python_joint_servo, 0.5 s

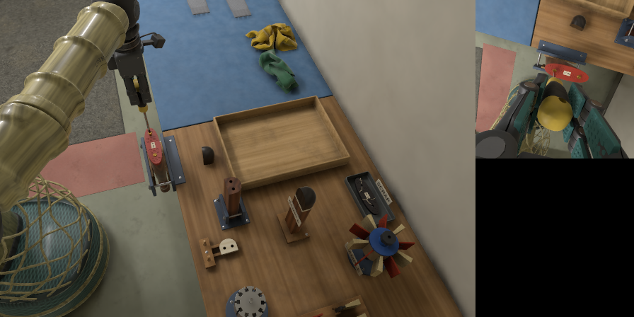R joints 117 21 79 107 -66 -83 -114, 622 88 313, 1 0 -100, 26 -97 0, 30. Torso joints 643. Base. Camera 821 -525 983, 5 53 -85, 100 -2 5
arm.servo_j([2.046, 0.375, 1.377, 1.865, -1.156, -1.443, -1.983])
arm.gripper.move(0.030)
torso.move(0.643)
base.move(0.000, 0.000, 0.000)

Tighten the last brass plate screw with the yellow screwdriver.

arm.servo_j([2.117, 0.353, 1.282, 1.867, -1.104, -1.364, -1.314])
arm.gripper.move(0.000)
torso.move(0.642)
